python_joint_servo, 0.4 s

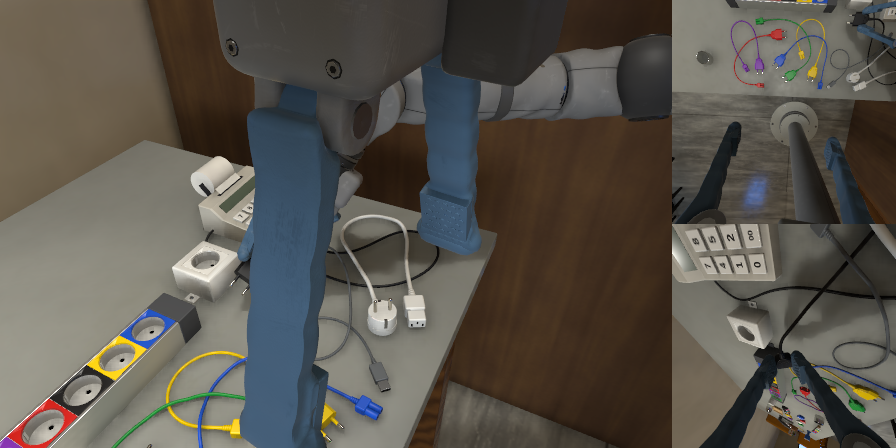R joints 59 22 -66 76 -126 64 -87, 667 19 859, 30 57 -76, -84 -23 -50, 23. L joints 103 53 -77 129 -115 128 -143, 364 202 1111, 0 0 -100, 5 -100 0, 124. Camera 282 331 1273, 51 -62 -60, -79 -62 -3
right.servo_j([1.030, 0.378, -1.146, 1.324, -2.196, 1.122, -1.515])
right.gripper.move(0.023)
left.servo_j([1.799, 0.920, -1.349, 2.257, -2.000, 2.237, -2.497])
left.gripper.move(0.124)

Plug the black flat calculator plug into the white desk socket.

right.servo_j([1.083, 0.358, -1.227, 1.345, -2.345, 1.086, -1.635])
right.gripper.move(0.013)
